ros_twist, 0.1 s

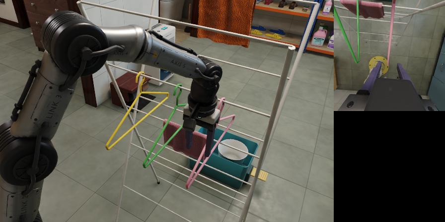R 414 -174 989, 7 0 -100, 0 -100 0, 45. Camera -97 -366 1498, 70 41 -58, 52 -86 3

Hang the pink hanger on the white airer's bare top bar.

twist: {linear: {x: 0.071, y: 0.009, z: -0.094}, angular: {x: 0.03, y: -0.04, z: 0.00}}
gripper: {position: 0.045}
